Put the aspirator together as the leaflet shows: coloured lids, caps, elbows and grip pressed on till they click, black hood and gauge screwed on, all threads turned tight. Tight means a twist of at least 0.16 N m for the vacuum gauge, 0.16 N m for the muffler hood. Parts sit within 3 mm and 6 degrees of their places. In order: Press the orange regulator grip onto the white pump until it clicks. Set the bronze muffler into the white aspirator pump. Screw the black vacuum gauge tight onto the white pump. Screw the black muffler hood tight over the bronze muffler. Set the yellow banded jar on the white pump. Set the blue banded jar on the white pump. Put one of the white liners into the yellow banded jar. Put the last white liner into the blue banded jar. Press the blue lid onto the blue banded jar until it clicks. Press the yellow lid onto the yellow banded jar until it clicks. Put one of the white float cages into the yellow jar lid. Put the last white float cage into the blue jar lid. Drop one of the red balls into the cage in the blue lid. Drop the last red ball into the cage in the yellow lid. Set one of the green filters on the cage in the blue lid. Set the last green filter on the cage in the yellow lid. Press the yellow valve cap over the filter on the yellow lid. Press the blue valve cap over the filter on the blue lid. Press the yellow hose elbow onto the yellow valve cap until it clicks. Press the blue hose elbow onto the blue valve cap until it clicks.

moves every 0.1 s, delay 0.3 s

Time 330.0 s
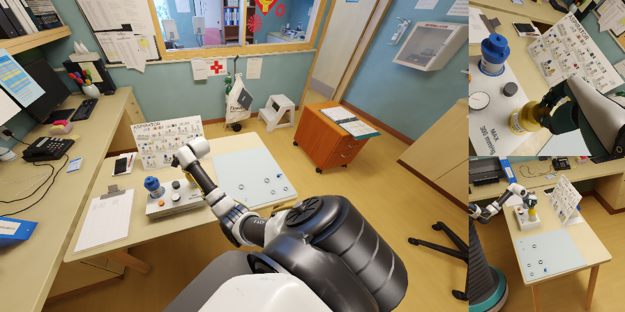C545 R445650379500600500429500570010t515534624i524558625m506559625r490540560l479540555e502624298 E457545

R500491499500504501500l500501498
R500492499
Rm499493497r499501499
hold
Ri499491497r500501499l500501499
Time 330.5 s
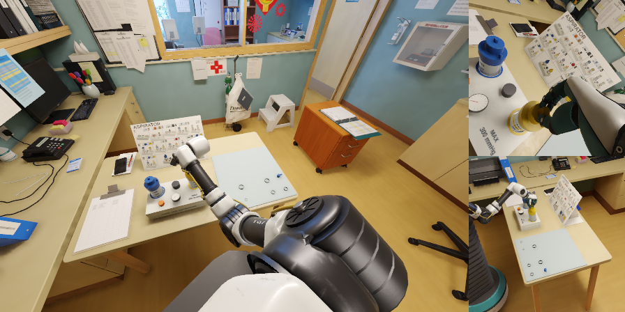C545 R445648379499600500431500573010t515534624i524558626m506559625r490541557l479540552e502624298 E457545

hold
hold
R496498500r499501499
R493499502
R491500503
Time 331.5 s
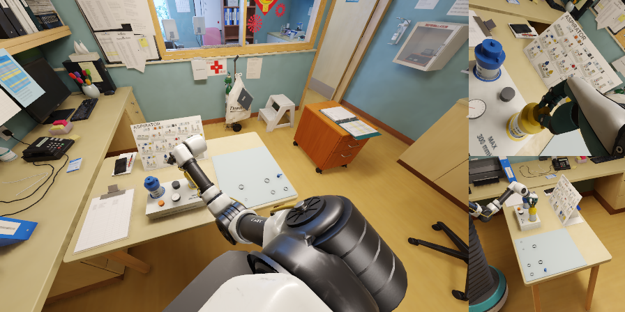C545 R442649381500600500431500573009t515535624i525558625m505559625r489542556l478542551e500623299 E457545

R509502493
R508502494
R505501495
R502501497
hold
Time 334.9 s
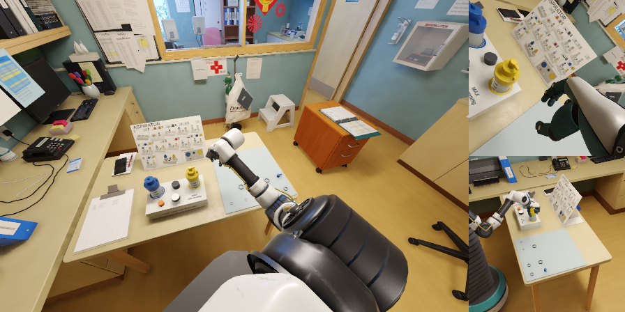C545 R481645385500600500433500575037t515521625i524573625m506573625r490540566l479540559e539624306 E457545

R553517509500503500500
R553517509500503500500
R552517508500503500500
R553518509500504500500
R552517509500504500500
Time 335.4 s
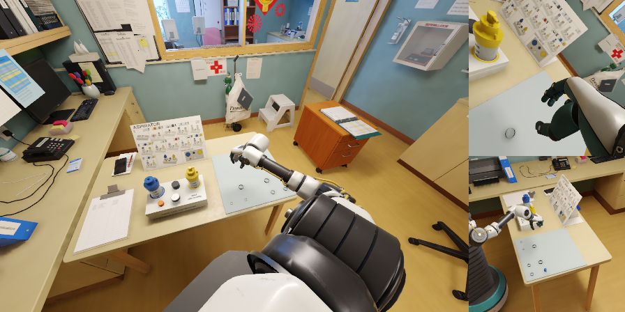C545 R507654389500600500438500578037t515521625i524573625m506573625r490540566l479540559e571609308 E457545

R552517509500503500500
R553517509500503500500
R552518509500503500500
R552519509500504499500
R551521508501504499500
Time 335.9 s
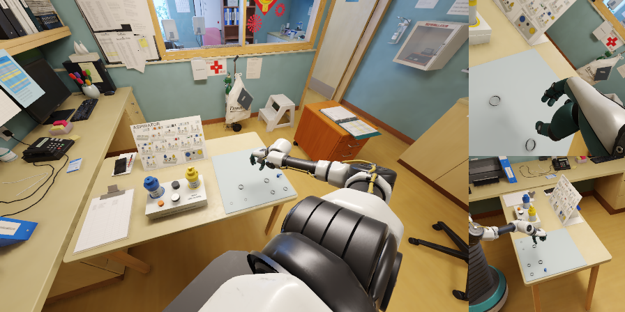C545 R534664393499600500442500582037t515521625i524573625m506573625r490540566l479540559e588587310 E457545

R550523508501503499500
R546525507500503500500
R538528506500503500500
R526527503
R513522501
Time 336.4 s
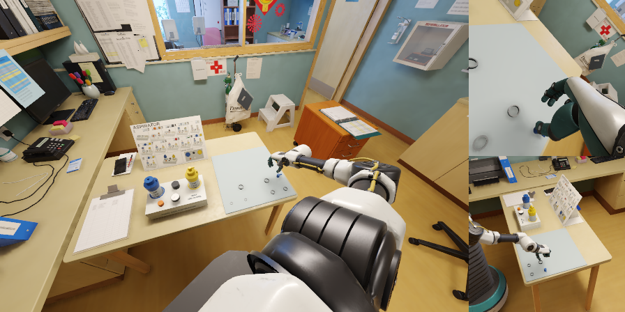C545 R561675398500600500447500585037t515521625i524573625m506573625r490540566l479540559e589585310 E457545

R504512499
hold
R499499498
hold
hold
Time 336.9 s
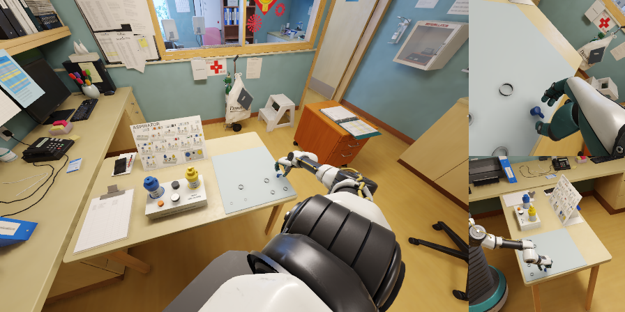C545 R571687399499600500449499586037t515521625i524573625m506573625r490540566l479540559e581596310 E457545

hold
hold
R498497499
R497497499
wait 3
R497501500t500506500i500496500m500495500
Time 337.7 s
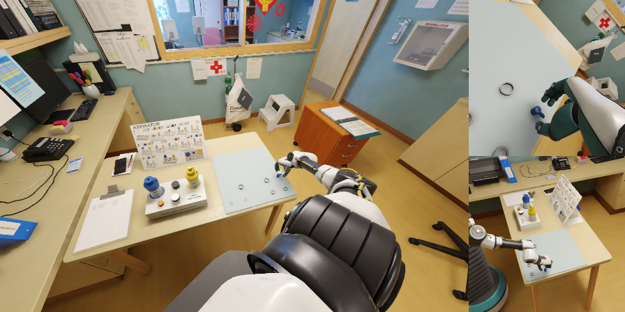C545 R571687399499600500449500586037t515521625i524573625m506573625r490540566l479540559e581597310 E457545

R495506501500500499500
R493510501t500506500i500496500m500495500
R493511501t500505500i500496500m500495500
R496510500t500505500i500496500m500495500
R498509499t500505500i500496500m500495500
Rt500505500i500496500m500495500
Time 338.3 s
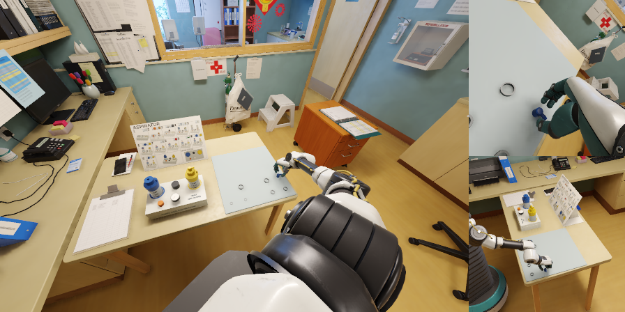C545 R569689400500600500449500586027t515526625i524569625m506568625r490540566l479540559e577600311 E457545

R498500498t500505500i500496500m500495500
Rt500505500i500496500m500495500
Rt500500499i500496500m500499500
Rt500500499i499495500
Rt500504499i499500500m500497499
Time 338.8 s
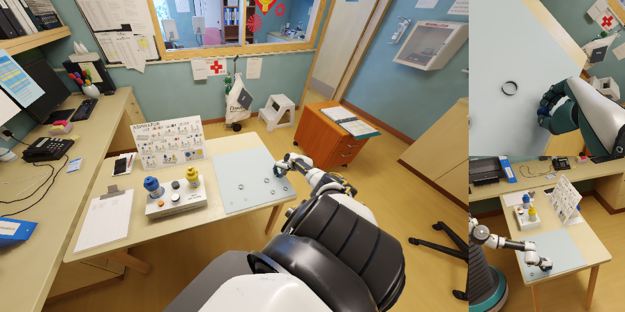C545 R569694401500600500449500586014t515533625i524563625m506561626r490540566l479540559e572603312 E457545

Rt501510498i499499499m500496498r500500499l500500499
Rr500500497l500500497
Ri500498499
R499496499t500507498m499496498r500500497
R499492499i499497499r500500497l501501498
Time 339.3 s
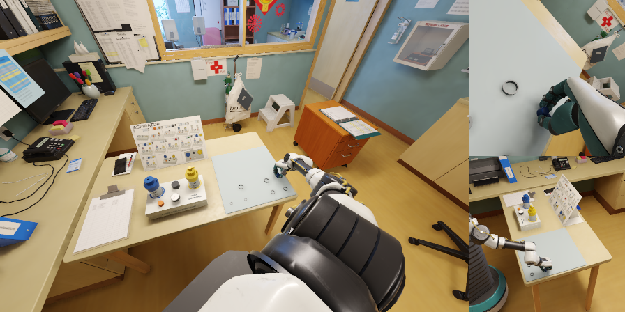C545 R569694401500600500449500586012t515533625i524561625m507560626r490540566l479540559e572603312 E457545

R499484499500501500500l501501498
R497472499500503500500
R494462499500506500500m500496499r500501498l500500498
R490461500500510500500
R487465501499513500500t500508498i500496499r500501498
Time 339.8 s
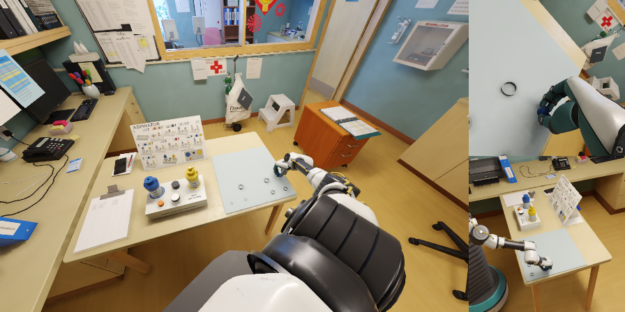C545 R569692401500600500450500586011t515535625i523561625m506560625r490540561l479540555e575602311 E457545

R484468503499515500500t500509497m500495498r500501498l500501498
R481467504500516500500i500495499r500501498
R479467504501516501500r500501498
R478466504500517501500t499509498r500501498l500500499
R477465505500519501500
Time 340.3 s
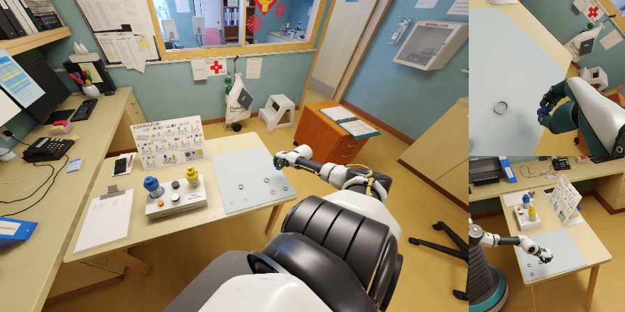C545 R564675402501600499465501594011t515535624i524561625m506560626r490541559l478541553e587590309 E457545

R476464506500519500500
R475464506500519500500
R476464506500519500500
R476464505500519500500
R476465505500516500500
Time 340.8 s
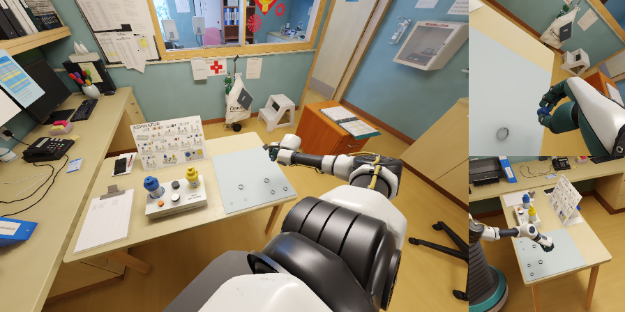C545 R554658405500600500495500600010t514535625i524560625m506560626r490543556l478541551e589581312 E457545

R477470505500512500500
R481481505499507500500
R487492503
R494498501500501499500t501508498i499497499
R498499499t501507498m500496499r500500501
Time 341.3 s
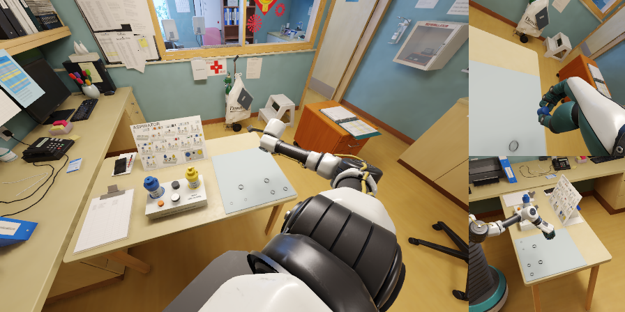C545 R542642409500600500524500597010t514535625i524560625m506560626r490543556l478541551e581590315 E457545

Rl501500501
hold
Rr500500501
hold
hold
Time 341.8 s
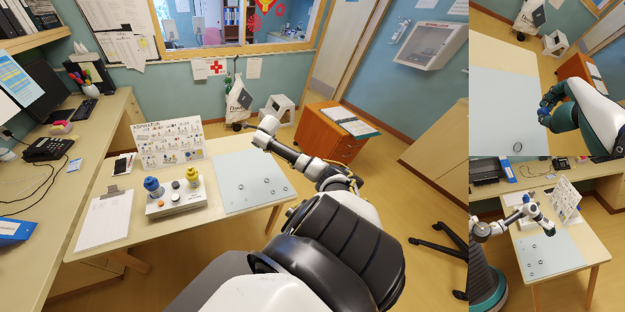C545 R539640410500600500527500596011t514535625i524561625m506560626r490543557l478541552e575597316 E457545

R500499500
hold
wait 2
B500501503
B499502511
B498504523
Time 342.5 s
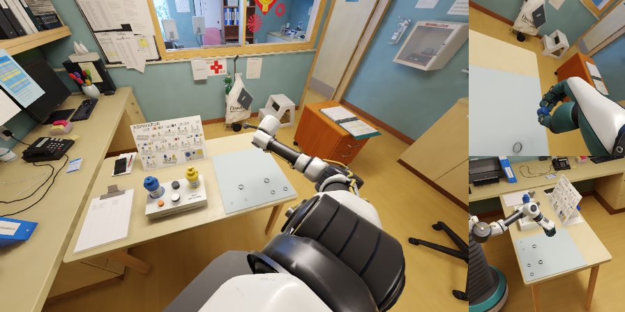C545 R539640410500600500526500596011t514535625i524561625m506560626r490543558l479541552e575597316 E457545

B498506534
B497508545
B496510555
B496511563
B496512571
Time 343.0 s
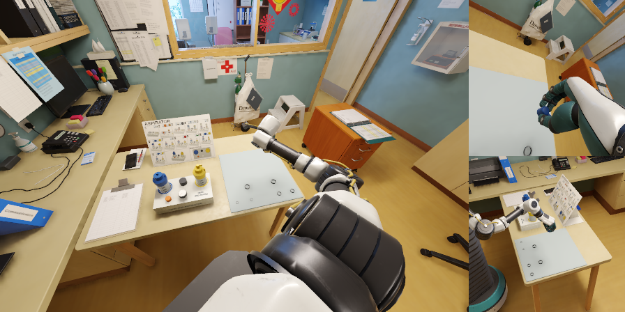C545 R539640410500600500526500596011t514535625i524561625m506560626r490543558l479541552e576597315 E457545

B495513576
B494514579
B494515581
B494515582
B494514581
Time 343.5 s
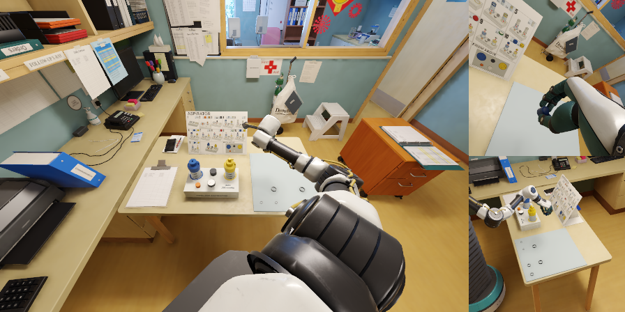C545 R539640410500600500526500596011t514535625i524561625m506560626r490543558l479541552e578597314 E457545

B494514578
B495513573
B495512566
B496510558
B497508548
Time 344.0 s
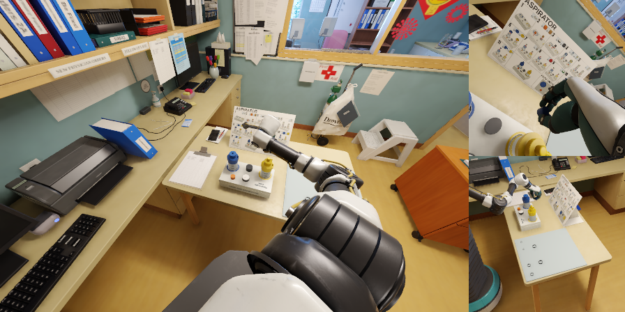C545 R539640410501600500526500596011t514535625i524561625m506560626r490543558l479541552e575597316 E457545

B498506538
B498505526
B499503515
hold
hold
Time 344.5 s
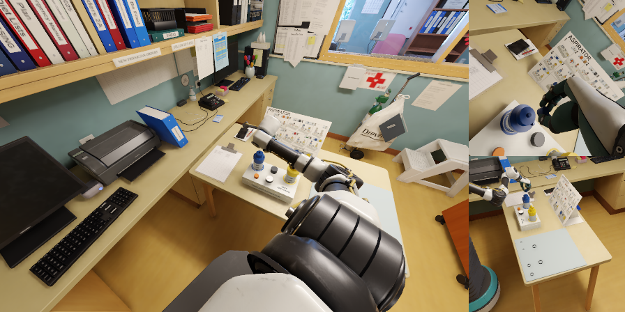C545 R539640410501600500526500596011t514535625i524561625m506560626r490543558l479541552e576597316 E457545

hold
hold
hold
R500501498
R502504498
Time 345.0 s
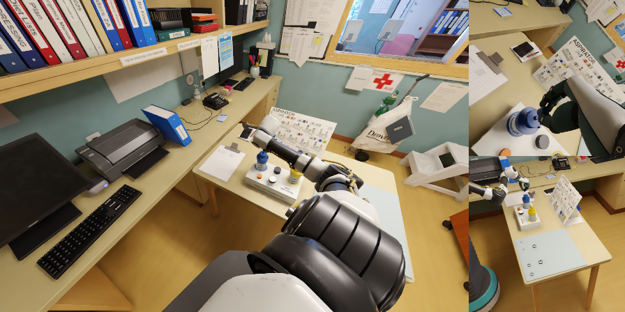C545 R539640410500600500526500596011t514535625i524561625m506560626r490543558l479541552e575597316 E457545

R504508498500501500500
R504510497
R503511497
R502509498
R501508499
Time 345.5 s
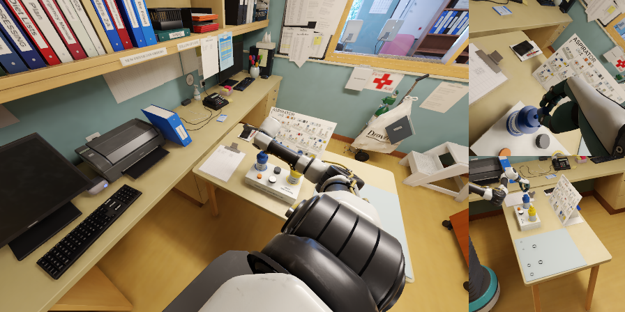C545 R540643410500600500527500596011t514535625i524561625m506560626r490543558l479541552e575597315 E457545

R500507499
R499506499
R499505499
hold
hold
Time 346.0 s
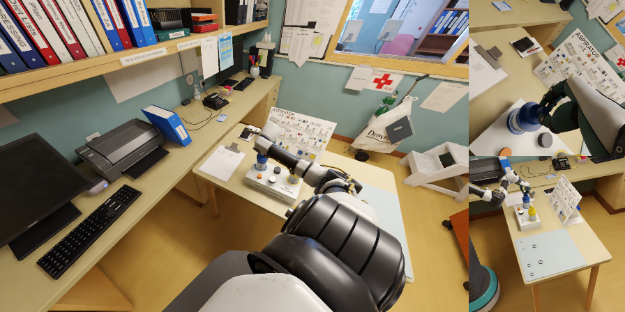C545 R541648409500600500527500596011t514535625i524561625m506560626r490543558l479541552e575600314 E457545

hold
Rt500503499i500498499m500498499
R499498499t500499500i500499500m500499500
Rt500498500i500502500m500502500
R499497499t500496500i500505500m500505500
R499495499t500490500i500511500m500511500r500500502l500499502
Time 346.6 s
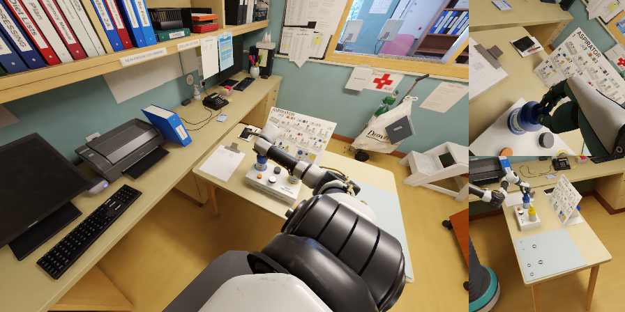C545 R541649409500600500527500596011t514534625i524561625m506560626r490543558l479541552e574602313 E457545

R499492499t501490499i500510500m500511499l500500503
R500487499i500505500m500507499r500497504l500499503
R500482498t500497499r500498504l500500503
R500484496m500499500r500500503
R500489494m500499500r500501503l500500502
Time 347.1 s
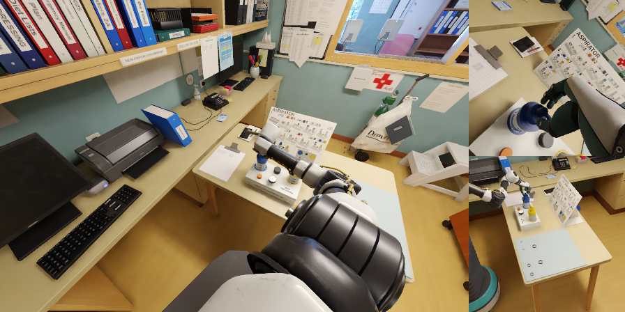C545 R541648409500600500527500596029t514525625i524570625m506569626r490542559l478541554e574601313 E457545

R500495495r500500502l500500502
Rt500501500
Rr500499501
Rr500500501l500499501
Rl501499501
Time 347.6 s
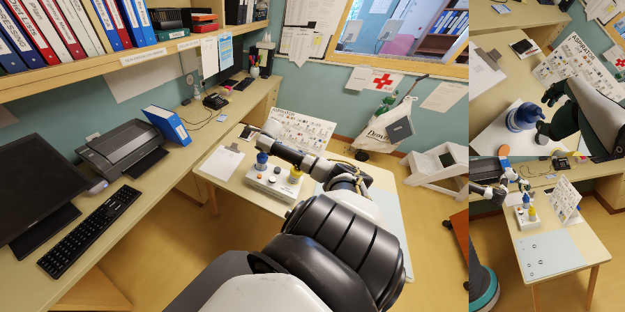C545 R542643408500600500527500596033t515522624i524571625m506571625r490541564l478540558e579594315 E457545

R500498501
R500498505500501501500
R501500511
R503502517
R503504517
R501507511
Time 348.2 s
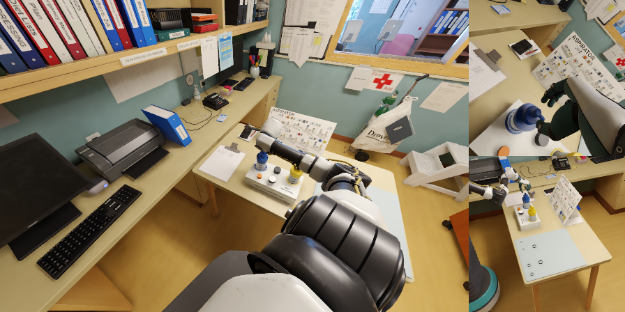C545 R542643409499600500528500596033t515523624i524571625m506571625r490541566l479539559e578594315 E457545

R500510504
R499510500
R500511498
R500514499t501500501
R501515500
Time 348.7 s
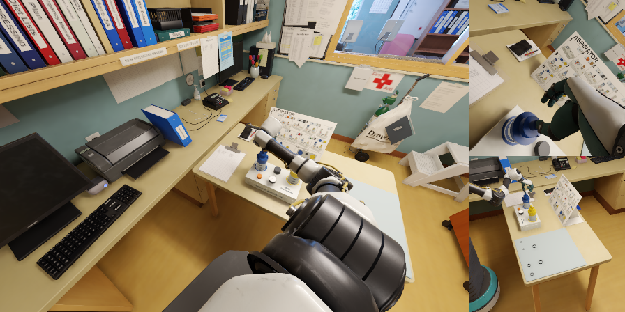C545 R543646415499600500528500596033t515522624i524571625m506571625r490541566l479539559e570601317 E457545

hold
hold
hold
R500513498
R500510497
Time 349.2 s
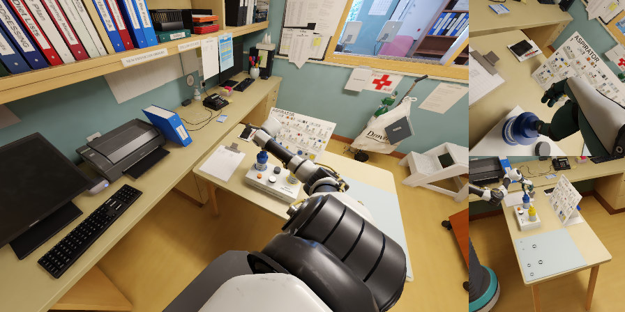C545 R543646417499600500527501596034t515522624i524571625m506571625r490541566l479539559e569602319 E457545

R500503497t501502501
R500494495
R498489490
R496488482502500499500
R495491479t500499499
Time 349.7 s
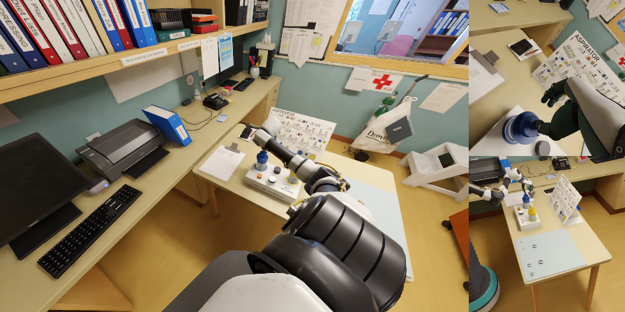C545 R543646416499600499528502596033t515523624i524571625m506571625r490541566l479539559e569602318 E457545

R496495482
R497497490
hold
hold
hold
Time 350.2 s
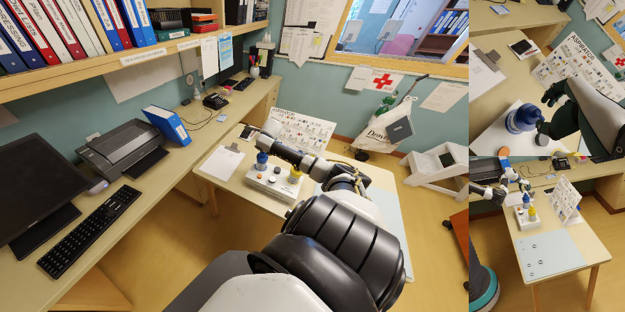C545 R541643408500600501528499596033t516523624i524571625m506571625r490541566l479539559e578595315 E457545

hold
R500502500t500504500i500496500m500495500
R499507502
R498512503i500495500
R498514503t499503500i500495500m500495500
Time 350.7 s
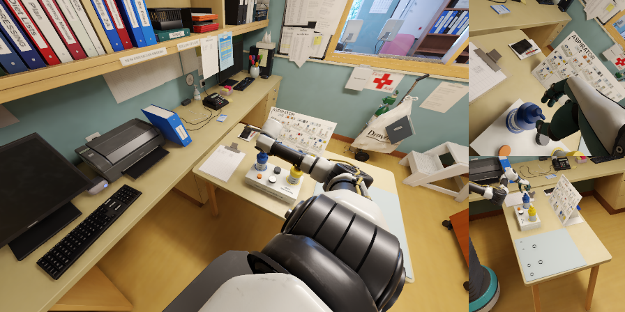C545 R541643408500600500528500596033t515523624i524570625m506571625r490541566l479539559e579594314 E457545

R499513502t499503500m500495500
R499510500t500503500i500495500
R499505499t500503500i500495500m500495500
Rt500504500i500495500m500495500
Ri500495500m500495500
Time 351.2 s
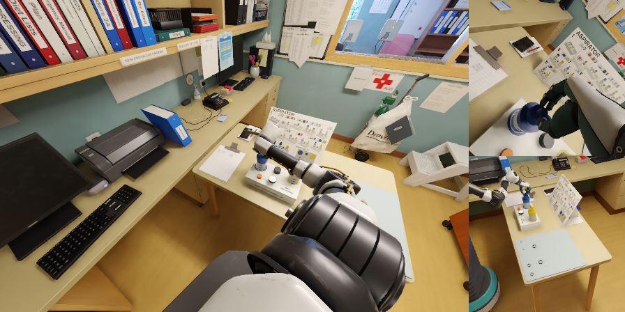C545 R541649409500600500528500596020t515528624i524563625m506562625r490541566l479539559e574601313 E457545

Rt500504500i500495500m501500500
Rt500499500i500495500
Rt500503499i499499499m500497499
Rt501508498i498497498m499493498r500500499l500500499
Rt501510498m499494498r500500497l500500497
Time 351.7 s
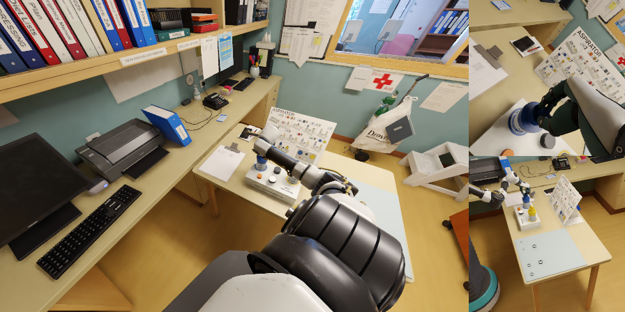C545 R541650409500600500528500596012t515531624i524557626m506558626r490541566l479539559e573603313 E457545

Rt501511497i499496498
Rt501511497m500495498r500500497
R500496499i499495499r500500497l501501498
R500494499m500494497l501501498
R500491499r500500497l501501498
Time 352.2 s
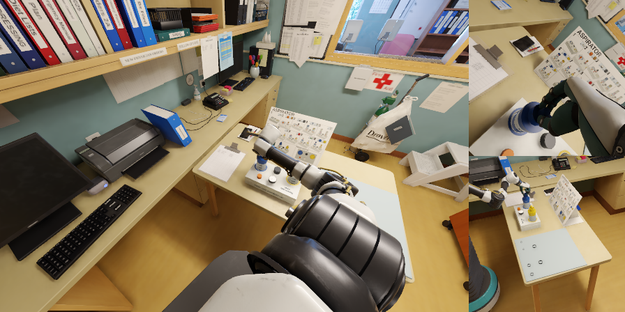C545 R541651409500600500528500596010t515532624i523556625m506558626r490541563l479540557e573603313 E457545

R499491499t500511497m500493497r499500497l500500498
R499493500i499495498l500500498
Rt500512496r500501497l500500498
R499497499t501514495i499494497m499492496r500501498l500501498
Rt501515495
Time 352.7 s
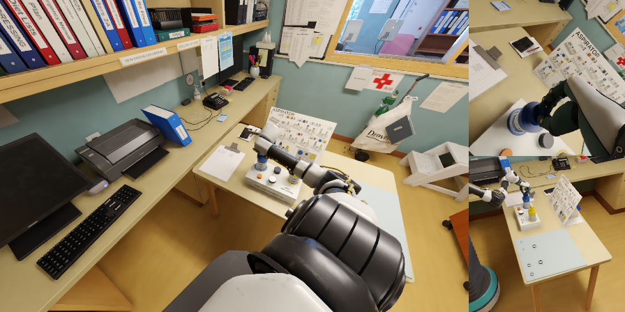C545 R541649409500600500528500596010t515532624i523556626m506558625r490541559l479541554e574601313 E457545

Rr500501499
hold
Rr500501499
R500498500
R499499503
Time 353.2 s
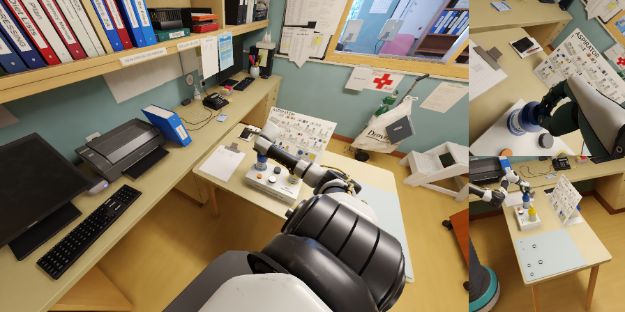C545 R541648409500600500528500596009t515533624i524556625m506557625r490542556l478541551e574601313 E457545

R498500506
R497500508
R497501507
R497503504
R499504500
R501503495
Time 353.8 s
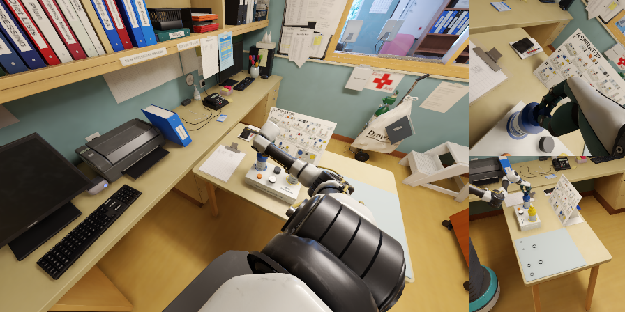C545 R541649412499600500528500596009t515533624i524556625m506557625r490542556l478541551e571603314 E457545

R502501491
R502501489
R502500491
R501500494
hold
